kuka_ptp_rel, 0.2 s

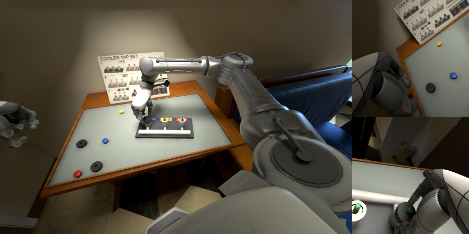R joints 78 55 -67 103 124 -73 -64, 563 -113 92, 0 0 -100, -54 84 0, 23, tips 14 22 135, 16 76 136, 7 47 80, -11 44 72. L joints 79 85 -57 120 -96 70 -137, 528 238 225, 0 0 -100, -97 26 0, 15, tips 16 -28 122, 18 -73 123, 7 -47 80, -11 -44 71. Torso joints 629. Base. Camera 128 -38 511, 62 -35 -70, -49 -87 0

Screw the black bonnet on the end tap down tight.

R: PTP_REL {A1 0.91, A2 5.81, A3 -4.22, A4 8.84, A5 -8.44, A6 15.16, A7 22.34}
R: GRIP(6.5)
R: SET_thumb({thumb_x 1.0, thumb_y 13.4, thumb_z -3.4})
R: SET_index({index_x 2.5, index_y -10.0, index_z -3.7})
R: SET_middle({middle_x 0.1, middle_y -0.1, middle_z -3.3})
R: SET_ring({ring_x 0.0, ring_y 0.0, ring_z -3.1})
L: PTP_REL {A1 0.05, A2 0.01, A3 0.04, A4 -0.14, A5 0.14, A6 0.05, A7 -0.15}
L: GRIP(15.6)
SET_torso({t1 -1.1})
